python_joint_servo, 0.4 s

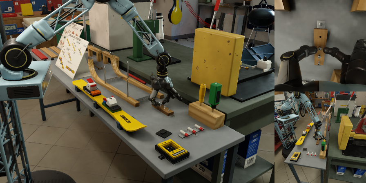R joints -11 52 -10 92 14 37 -31, 783 52 30, 0 0 -100, 91 41 0, 16, tips 0 -21 158, 30 118 163, 0 18 160, -30 125 157. Torso joints 554. Base. Camera 432 -1310 722, 14 91 -40, 99 -16 0
arm.servo_j([-0.197, 0.907, -0.183, 1.607, 0.241, 0.653, -0.536])
arm.gripper.move(0.016)
arm.move_thumb(0.000, -0.021, 0.158)
arm.move_index(0.030, 0.118, 0.163)
arm.move_middle(0.000, 0.018, 0.160)
arm.move_ring(-0.030, 0.125, 0.157)
torso.move(0.554)
base.move(0.000, 0.000, 0.000)

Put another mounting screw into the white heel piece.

arm.gripper.move(0.011)
arm.move_thumb(0.000, -0.017, 0.158)
arm.move_index(0.030, 0.124, 0.157)
arm.move_middle(0.000, 0.015, 0.160)
